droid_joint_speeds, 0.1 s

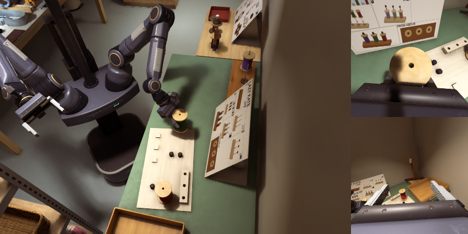R joints 2 -22 -6 135 115 25 42, 431 -219 400, 94 32 -7, 32 -94 -9, 110. L joints 31 34 41 117 74 -51 102, 531 268 123, 59 27 -76, 41 -91 0, 53. Torso joints 495. Camera 1125 -69 1089, -52 28 -81, 54 84 -6

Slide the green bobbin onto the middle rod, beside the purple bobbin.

[0.00, 0.00, 0.00, 0.00, 0.00, 0.01, 0.00, 0.00, 0.50, -0.55, 0.06, -0.09, 0.55, 0.45, -0.65, 0.61, 0.001]
